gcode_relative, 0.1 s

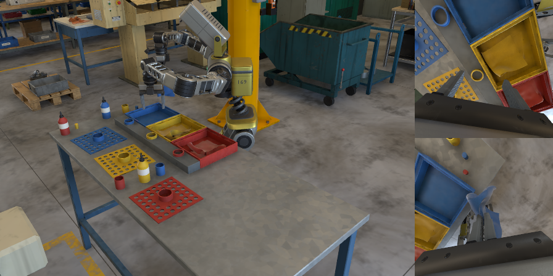R 373 -152 211, 0 0 -100, 0 -100 0, 4. L 374 249 182, 0 0 -100, -100 0 0, 86. Base. Camera 47 1933 904, 4 -88 -47, -100 -2 -4

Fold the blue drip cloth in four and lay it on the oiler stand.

T1 G91 G1 X0.0 Y0.0 Z0.0 A0.0 B0.0 C0.0 S6.4
M100 (base) 2.5 0.0 0.8
